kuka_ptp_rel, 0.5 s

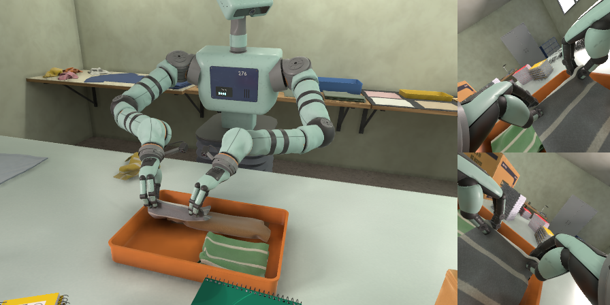R joints 67 35 -55 82 38 -56 82, 683 -56 83, 29 26 -92, 94 8 32, 0, tips 13 39 101, 17 50 105, 3 48 104. L joints 65 32 -50 81 36 -59 79, 683 51 81, 29 -25 -92, -95 7 -32, 0, tips 16 -38 102, 18 -50 106, 5 -47 104. Torso joints 187. Base. Camera 1253 263 470, -90 -22 -37, -25 97 3

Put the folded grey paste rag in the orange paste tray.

R: PTP_REL {A1 5.93, A2 -5.87, A3 -2.43, A4 -19.06, A5 9.29, A6 8.81, A7 -12.10}
L: PTP_REL {A1 6.40, A2 -5.27, A3 -2.02, A4 -18.90, A5 8.53, A6 8.94, A7 -11.50}
